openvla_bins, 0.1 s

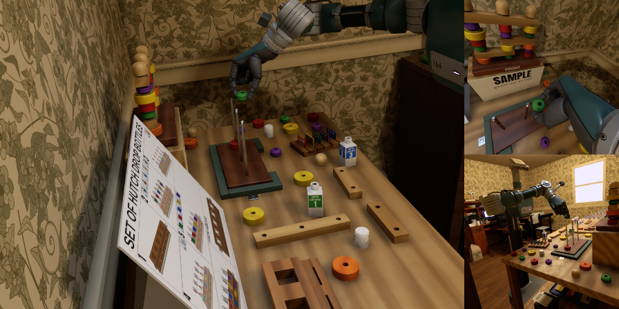R 27 -154 1111, -15 98 14, -80 -21 56, 16, tips 16 25 124, 15 67 125, 7 45 62, -10 43 56, -22 42 51. Base. Camera 572, -10 -89 -45

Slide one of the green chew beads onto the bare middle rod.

124 132 124 128 128 128 1 128 128 128 128 128 128 128 128 128 128 128 128 128 128 128 128 128 128
